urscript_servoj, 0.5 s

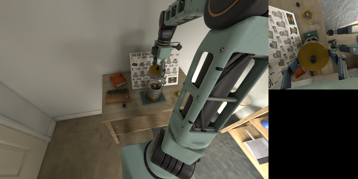R joints 36 14 26 103 -7 64 -98, 461 -107 272, 0 0 -100, -100 -1 0, 103. Torso joints 340. Base. Head -10 50. Camera -3 121 692, 63 -11 -77, -17 -98 0
servoj([0.6366, 0.2508, 0.4617, 1.8031, -0.1235, 1.1174, -1.7186])
rq_move(65)
set_torso([0.340])
set_base([0.000, 0.000, 0.0000])
set_head([-0.1741, 0.8719])

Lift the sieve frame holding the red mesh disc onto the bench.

servoj([0.5293, 0.1121, 0.5311, 1.9850, -0.0654, 1.0653, -1.5551])
rq_move(81)
set_base([0.000, 0.000, 0.0002])
